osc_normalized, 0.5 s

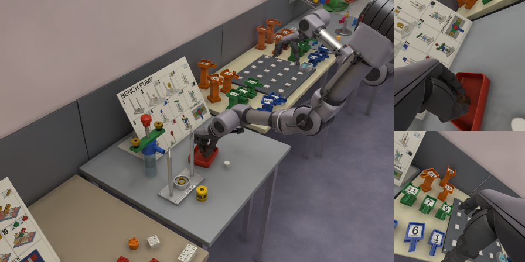R 581 -229 273, 0 0 -100, 100 0 0, 96, tips 15 -12 123, 26 105 124, 5 106 125, -16 106 122, -40 102 103. L 557 277 42, 6 18 -98, -95 31 0, 14, tips 15 -30 124, 22 -60 126, 5 -59 125, -12 -43 56, -28 -40 51. Base. Camera -270 1100 966, 60 -56 -58, -68 -73 1

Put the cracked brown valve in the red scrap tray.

[0.000, 0.000, 0.000, 0.000, 0.000, 0.000, -1.00, 0.000, 0.000, 0.000, 0.000, 0.000, 0.000, 0.000, 0.000, 0.000, 0.000, 0.000, 0.000, 0.000, 0.000, 0.000, 0.025, -0.012, -0.074, 0.005, 0.007, -0.014, 1.00, -0.006, 0.040, 0.023, 0.000, -0.014, 0.012, 0.000, -0.013, 0.011, 0.000, 0.000, 0.000, 0.000, 0.000, 0.000, 0.000, 0.000, 0.000]
